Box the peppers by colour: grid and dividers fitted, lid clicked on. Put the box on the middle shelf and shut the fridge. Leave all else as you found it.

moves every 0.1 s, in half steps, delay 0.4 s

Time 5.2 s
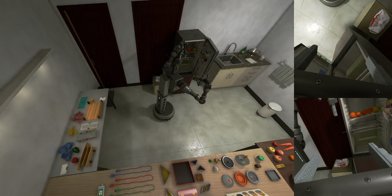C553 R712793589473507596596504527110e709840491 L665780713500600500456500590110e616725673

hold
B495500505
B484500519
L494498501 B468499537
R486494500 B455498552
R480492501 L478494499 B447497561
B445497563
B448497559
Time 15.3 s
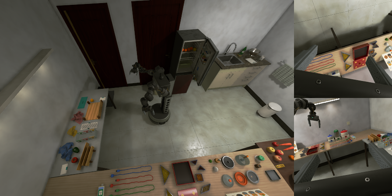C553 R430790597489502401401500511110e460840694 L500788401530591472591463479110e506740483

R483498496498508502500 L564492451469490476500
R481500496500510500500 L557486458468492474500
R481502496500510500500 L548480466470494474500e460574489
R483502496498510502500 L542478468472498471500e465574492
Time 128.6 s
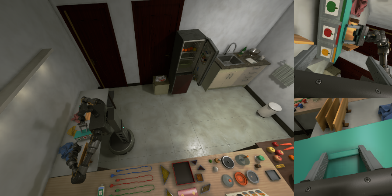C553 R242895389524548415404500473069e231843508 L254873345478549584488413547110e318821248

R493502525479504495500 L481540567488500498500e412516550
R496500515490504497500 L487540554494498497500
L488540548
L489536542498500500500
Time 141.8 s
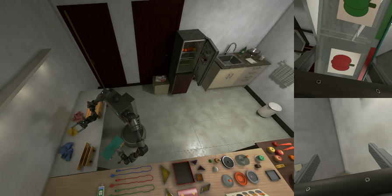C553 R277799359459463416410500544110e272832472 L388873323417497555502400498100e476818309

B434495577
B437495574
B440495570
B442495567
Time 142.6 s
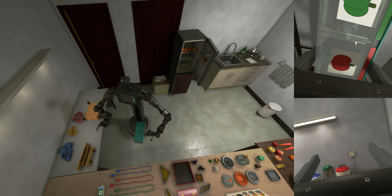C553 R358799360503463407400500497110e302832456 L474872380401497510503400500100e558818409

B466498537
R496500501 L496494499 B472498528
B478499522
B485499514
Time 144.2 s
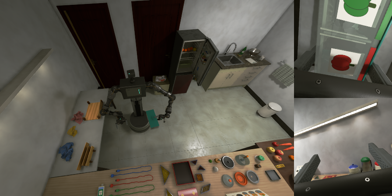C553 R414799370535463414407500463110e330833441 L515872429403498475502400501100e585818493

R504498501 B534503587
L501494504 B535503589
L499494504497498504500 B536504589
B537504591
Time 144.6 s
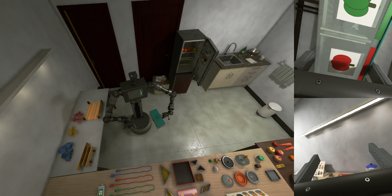C553 R443799357550463422416500446110e348832413 L533872432409498458502400501100e591818508

L498494502 B537504589
B536504585
B535504583
B534504579
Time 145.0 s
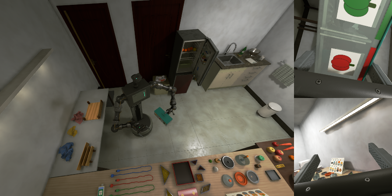C553 R494799348569463438434500425110e382832380 L559872446425497434502400502100e594818532

B532504574
L496494501 B529504565
B527503559
R494498501 B524503551
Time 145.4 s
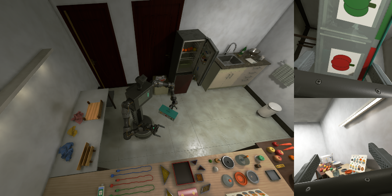C553 R540799353582463457454500411110e424832355 L579872464443497418502400502100e591818556

B520503544
L496492499496502501500 B517502537
L496492499 B514502527
R494498499 B509502519
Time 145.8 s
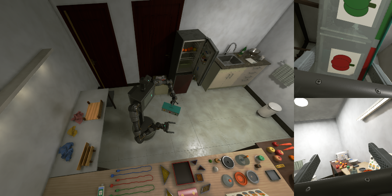C553 R575799365589463475473500404110e463832344 L591873481461497408501400503100e584818575

L497494496 B505502512
R492498497 L496492497
B501502503
L496492499 B501502504
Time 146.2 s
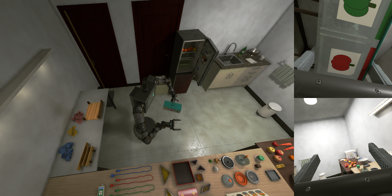C553 R593799374591463484483500401110e486832340 L597873491470497405501400502100e580818584

B501502505
R500500500500502500500 B502502506
B503502507
B503502508
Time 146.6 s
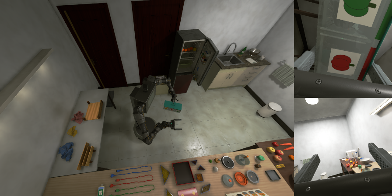C553 R594799374592463485484500401110e489832340 L597872491471497404501400502100e579818585

R498498500 B504502508
B505502510
B505502509
B505502509
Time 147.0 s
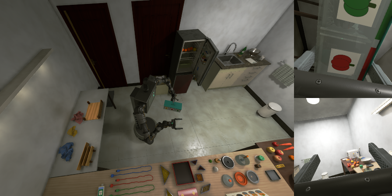C553 R598799376592463486485500401110e493833340 L598872494473497404501400502100e578818587

B506502512
B506502513
B506502513
B506502514
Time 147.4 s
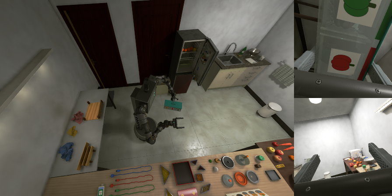C553 R602799379592463489488500401110e499833340 L599872497476497403501400502100e576818589

B506502516
B506502516
B507502517
B507502516
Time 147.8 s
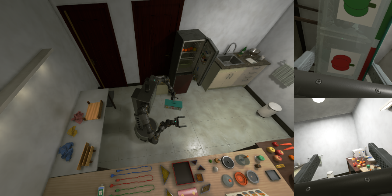C553 R610799384593463493493500400110e507833340 L601872501481497402501400503100e574818592

B507502516
B507502516
B507502516
B507502516
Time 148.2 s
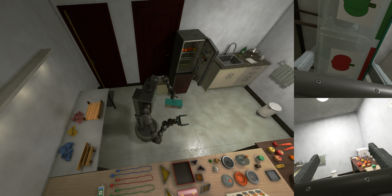C553 R617799391593463498498500400110e518833341 L603872507486497401500400503100e571818596

B506502516
B506502515
B506502516
B506502516
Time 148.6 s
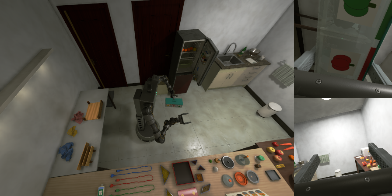C553 R624799396593463503503500400110e528833342 L604872511491497400500400503100e567818600

B506502514
B506502514
B505502513
B505502512
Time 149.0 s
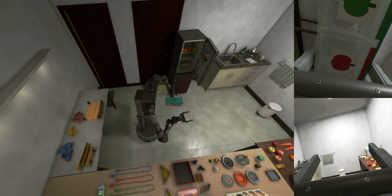C553 R632799403592463508509500400110e538833344 L605872517496497400500400503100e564818603

B504502511
B504502510
B503502510
B503502509
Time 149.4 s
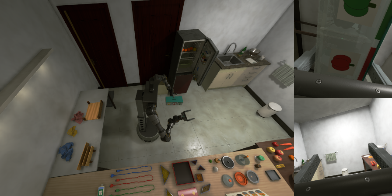C553 R637799408592463511512500401110e546833345 L606872521500497400500400503100e561818605

B502502507
B502502506
B501502505
hold
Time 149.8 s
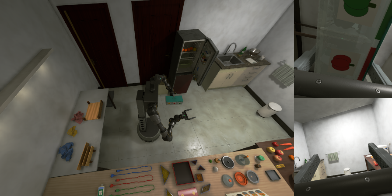C553 R640799412592463514515500401110e551833347 L606872524503497400500400503100e559818607

B500502502
B502502502
B506502501
B511502499
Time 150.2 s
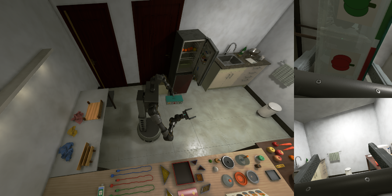C553 R642799415592463516517500401110e554833348 L606872526504497400500400503100e558818608

B516502496
B521502493
B526501490
B530501487
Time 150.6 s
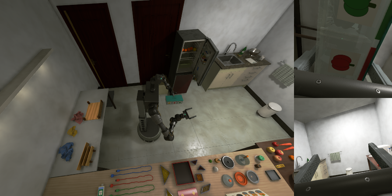C553 R643799416591463517518500402110e557833348 L606872527505497400500400503100e557818609

B534501487
B538500488
B542500487
B546499487
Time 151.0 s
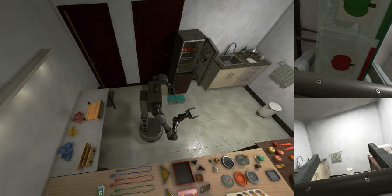C553 R653799418591463518519500402110e568833349 L615872528507497400500400503100e564818609

B549499489
B553499490
B557498492
B561498491
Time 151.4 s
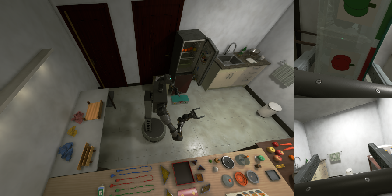C553 R672799416591463518519500402110e584833347 L634872527507497400500400503100e581818608

B562498494
B565498496
B567498497
B570498498
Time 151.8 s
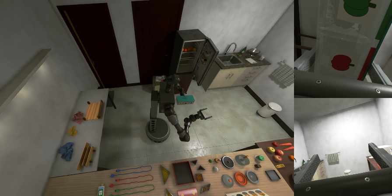C553 R692799413591463517518500402110e605833345 L655872524506497400500400503100e606818606

B571498500
B572498501
B573499502
B575499502
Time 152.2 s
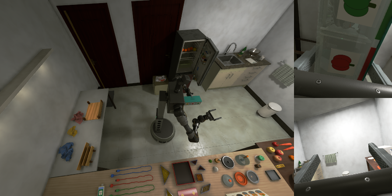C553 R723799409591463515517500401110e632833342 L687872520504497400500400503100e635818603

B575499502
B575499501
B575499502
B574499502
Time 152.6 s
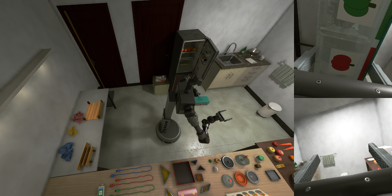C553 R755799405592463515516500401110e663833339 L719872517504497400500400503100e667818600

B573499502
B572499502
B572500502
B570500502
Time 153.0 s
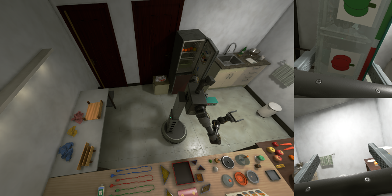C553 R788799402592463515516500401110e695833336 L753872514504497400500400503100e700818597

B568500501
B565500500
B564500500
B561500500
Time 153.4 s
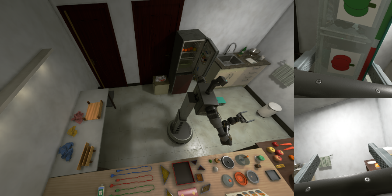C553 R819799400592463515516500401110e727833334 L784872511504497400500400503100e732818594

B558500500
B555500500
B551500500
B547500500
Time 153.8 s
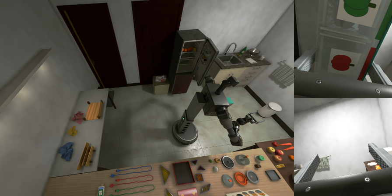C553 R844799397592463515516500401110e756833331 L809872509504497400500400503100e761818592

B544500500
B539500500
B536500500
B532500500
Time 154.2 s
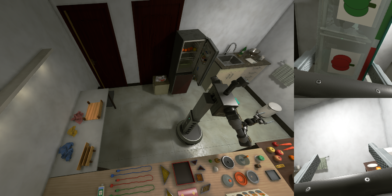C553 R869800395592463515516500401110e780833329 L833873507504497400500400503100e785818589

B527500500
B523500500
B518500500
B513500500
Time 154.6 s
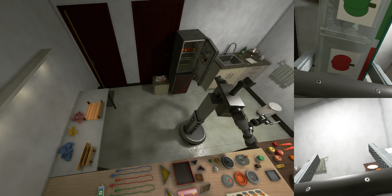C553 R888799393592463515516500401110e798833327 L853872505504497400500400503100e803818588

B509500499
hold
B501500501
B500500506
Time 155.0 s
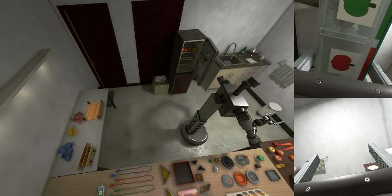C553 R897799393592463515516500401110e808833327 L862873505504497400500400503100e813818587

B501500512
B502500519
B503500526
R502500502 B504500533
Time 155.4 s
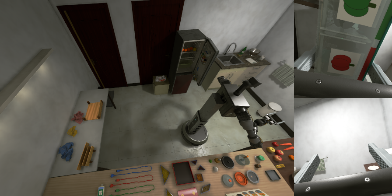C553 R899799393592463515517500401110e811833326 L863873505504497400500400503100e815818587

L498494500 B504500539
L496494501 B505500545
R496498501 B505500549
L498494500 B506500554
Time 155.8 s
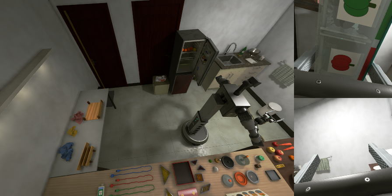C553 R902799401591463520522500402110e818833330 L861872510509497400500400503100e808818590

R498500500 B506500559
R498500500500498500500 B507500563
B507500567
B508500572
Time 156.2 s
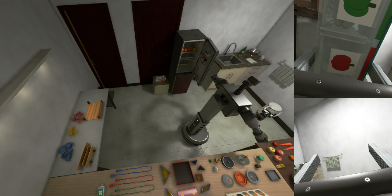C553 R910799425586463534536500407110e835833340 L852872526524497403499400502100e791818596

R498498500 L496494499 B508500575
B509500579
B509500582
B509501584
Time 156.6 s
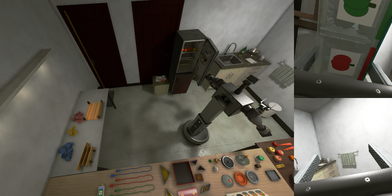C553 R915799456578463550554500416110e857832357 L839872545543497410499400502100e766818601

B509501584
R496498497 B509501586
B509501586
B509501586
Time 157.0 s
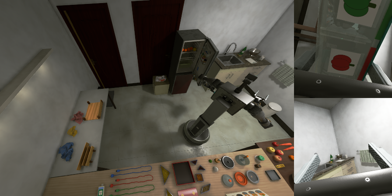C553 R913799495564463567573500431110e880832384 L818873563563497422498400502100e734818600

B509501585
B510501586
B510501584
B509501582
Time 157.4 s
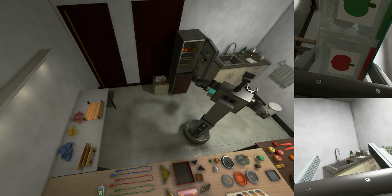C553 R900799534545463581588500452110e896832419 L791872576581497441498400502100e700818591

B508501580
R499498496 B508501576
B508501572
B508501570
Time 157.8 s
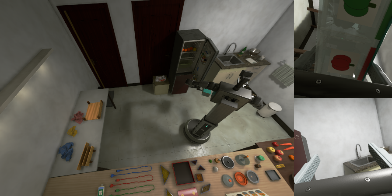C553 R881799565525463589596500473110e903832457 L765872581592497460498400501100e670818574

B507500566
B506500561
B506500557
B506500553
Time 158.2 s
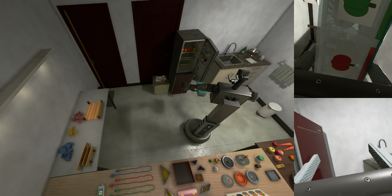C553 R855799592504463593600500496110e901832492 L738872581598497482497400500100e647818552

B505500546
R504500497 L504494499 B504500540
B504500535
B503500529
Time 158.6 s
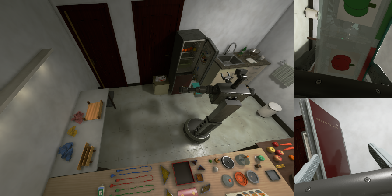C553 R826799611485463592599500517110e894832519 L714872575600497503497400500100e633818530

R504498497 B503500524
B502500517
R504498497 L504494499 B501500511
hold
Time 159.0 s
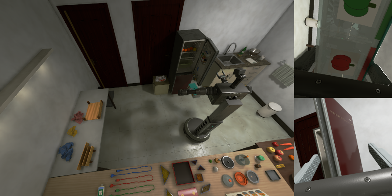C553 R808799618474463589596500528110e886832536 L702873570599497515497400500100e626818514

L504492499
hold
hold
R502500498500502500500
